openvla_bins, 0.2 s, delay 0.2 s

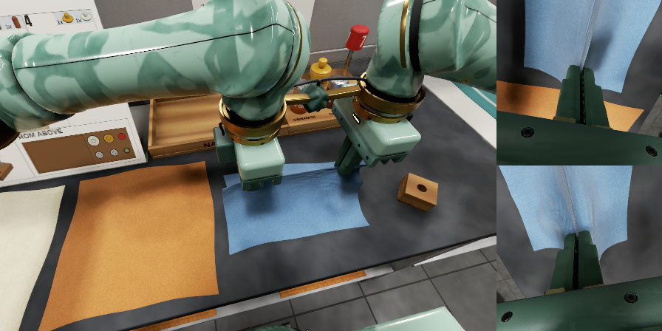R 159 0 374, -1 60 80, -21 -79 58, 2. L 5 25 354, 1 58 81, 20 80 -57, 2. Base. Head -12 54. Camera 385, 0 -58 -81

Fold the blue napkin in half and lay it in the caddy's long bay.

128 117 112 128 128 128 0 128 117 112 128 128 128 0 128 128 128 128 128
